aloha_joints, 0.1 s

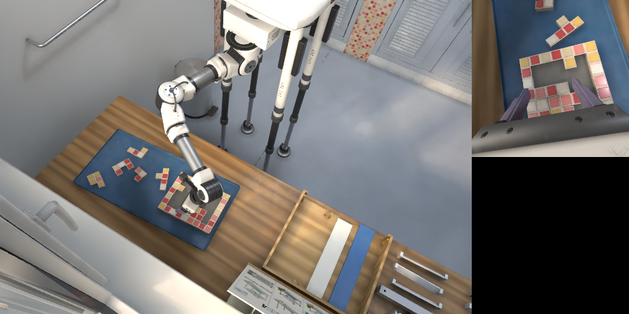R joints 14 98 -105 85 -96 102 148, 778 148 52, 9 -49 -87, -98 -18 -1, 82. Torso joints 566. Base. Camera 1126 572 1263, -44 -28 -85, -60 80 5
[0.252, 1.709, -1.827, 1.483, -1.682, 1.772, 2.591, 0.75, 0.566, 0.000, 0.000, 0.000]

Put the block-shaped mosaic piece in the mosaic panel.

[0.324, 1.750, -1.825, 1.539, -1.708, 1.747, 2.489, 0.82, 0.566, 0.000, 0.000, 0.000]
